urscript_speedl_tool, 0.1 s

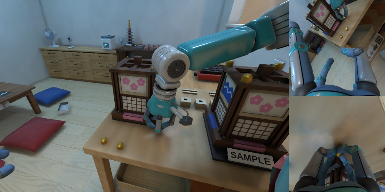R 46 295 312, -5 99 9, -97 -7 24, 11, tips 0 -6 122, 10 0 119, 0 18 122, -15 0 120. L -241 207 133, 58 37 73, 78 0 -62, 28, tips 0 21 123, 95 0 110, 0 -21 123, -92 0 112. Base. Head -41 30. Camera 312, 0 50 87, 100 0 0

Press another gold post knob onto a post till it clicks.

speedl(in_tool([0.012, -0.018, -0.015, 0.00, 0.00, 0.00]), a=5) # right
rq_move(255) # right
set_thumb([0.000, 0.000, 0.000]) # right
set_index([0.000, 0.000, 0.000]) # right
set_middle([0.000, 0.000, 0.000]) # right
set_ring([0.000, 0.000, 0.000]) # right
speedl(in_tool([0.000, 0.000, 0.000, 0.00, 0.00, 0.00]), a=5) # left
rq_move(199) # left
set_thumb([0.000, 0.000, 0.000]) # left
set_index([0.000, 0.000, 0.000]) # left
set_middle([0.000, 0.000, 0.000]) # left
set_ring([0.000, 0.000, 0.000]) # left
set_base([0.000, 0.000, 0.00])
set_head([0.00, 0.00])
